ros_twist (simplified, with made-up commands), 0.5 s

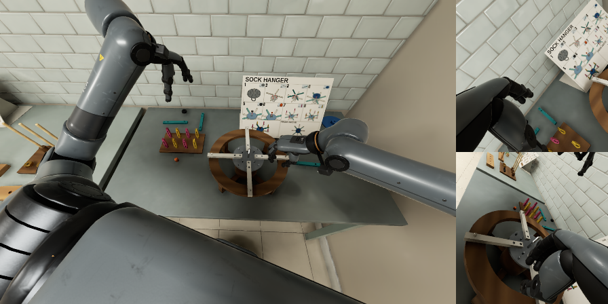R 457 -43 979, 1 4 -100, 26 96 4, 26, tips 17 26 124, 25 68 125, 6 68 125, -13 40 66. L 499 338 1159, 1 0 -100, -100 1 -1, 96, tips 17 13 122, 29 -106 123, 6 -107 125, -13 -40 67. Base. Camera 118 25 1445, 55 20 -81, 35 -94 0

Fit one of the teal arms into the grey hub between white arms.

right_twist: {linear: {x: 0.162, y: -0.144, z: -0.041}, angular: {x: 0.00, y: -0.01, z: -1.13}}
right_gripper: {position: 0.025}
right_thumb: {thumb_x: 0.000, thumb_y: 0.000, thumb_z: 0.000}
right_index: {index_x: 0.000, index_y: 0.000, index_z: 0.000}
right_middle: {middle_x: 0.000, middle_y: 0.000, middle_z: 0.000}
right_ring: {ring_x: 0.000, ring_y: 0.000, ring_z: 0.000}
left_twist: {linear: {x: 0.000, y: 0.000, z: 0.000}, angular: {x: 0.00, y: 0.00, z: 0.00}}
left_gripper: {position: 0.096}
left_thumb: {thumb_x: 0.000, thumb_y: 0.000, thumb_z: 0.000}
left_index: {index_x: 0.000, index_y: 0.000, index_z: 0.000}
left_middle: {middle_x: 0.000, middle_y: 0.000, middle_z: 0.000}
left_ring: {ring_x: 0.000, ring_y: 0.000, ring_z: 0.000}
cmd_vel: {linear: {x: 0.000, y: 0.000}, angular: {z: 0.000}}
